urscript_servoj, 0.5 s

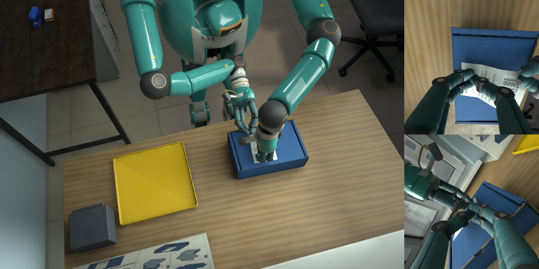R joints 72 19 -95 108 -11 -108 -107, 468 14 894, 96 -6 -27, -25 -59 -77, 0, tips 0 -3 145, 12 4 147, -12 6 146. L joints 84 23 -66 60 78 -88 50, 550 28 876, 0 -1 -100, -100 4 0, 0, tips 0 5 144, 12 -3 146, -12 -4 145. Torso joints 481. Base. Camera 924 -196 1774, -48 5 -88, 22 97 -6
servoj([1.2568, 0.3345, -1.6508, 1.8916, -0.1865, -1.8820, -1.8728]) # right
rq_move(255) # right
set_thumb([0.000, -0.003, 0.145]) # right
set_index([0.012, 0.004, 0.147]) # right
set_middle([-0.012, 0.006, 0.146]) # right
servoj([1.4732, 0.4026, -1.1549, 1.0530, 1.3529, -1.5323, 0.8754]) # left
rq_move(255) # left
set_thumb([0.000, 0.005, 0.144]) # left
set_index([0.012, -0.003, 0.146]) # left
set_middle([-0.012, -0.004, 0.145]) # left
set_torso([0.481])
set_base([0.000, 0.000, 0.0000])

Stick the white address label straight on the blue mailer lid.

servoj([1.2594, 0.3348, -1.6483, 1.8886, -0.1851, -1.8788, -1.8740]) # right
set_thumb([0.000, -0.002, 0.145]) # right
set_index([0.012, 0.002, 0.146]) # right
set_middle([-0.012, 0.004, 0.146]) # right
servoj([1.4559, 0.3879, -1.1611, 1.0295, 1.3382, -1.5086, 0.8628]) # left
set_thumb([0.000, -0.001, 0.142]) # left
set_index([0.012, 0.003, 0.143]) # left
set_middle([-0.012, 0.001, 0.144]) # left
set_base([0.000, 0.000, -0.0001])
